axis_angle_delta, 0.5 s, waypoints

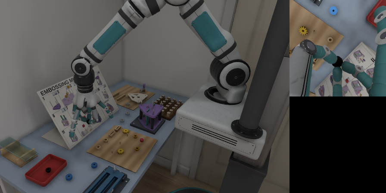R 506 312 179, 0 -1 -100, 98 -18 0, 15, tips 0 -16 132, 94 -31 143, 9 12 133, -10 12 132, -94 -31 143. Base. Camera -65 792 686, 47 -75 -46, -83 -55 5

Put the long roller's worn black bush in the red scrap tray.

position: 3.7 13.3 -2.9; rotation: 0.05 -0.01 -1.00 6.0; gripper: 0.0; thumb: 0.0 0.3 -0.2; index: 0.1 0.0 0.0; middle: -0.2 -0.2 -0.2; ring: 0.1 -0.3 -0.2; little: 0.1 0.0 0.0
base: 0.0 0.0 0.0
